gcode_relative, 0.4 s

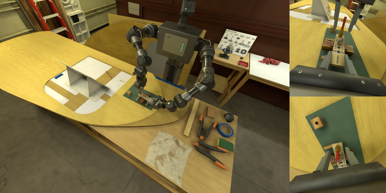R 604 -71 115, 0 1 -100, -99 14 0, 47. L 620 38 67, -13 -90 -42, -99 14 0, 37. Base. Camera 1211 290 892, -56 -29 -77, -51 86 4

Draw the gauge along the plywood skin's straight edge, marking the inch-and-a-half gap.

T1 G91 G1 X3.2 Y22.6 Z-29.0 A-4.3 B0.6 C0.0 S47.2
T2 G91 G1 X0.0 Y0.0 Z0.0 A0.0 B0.0 C0.0 S25.2
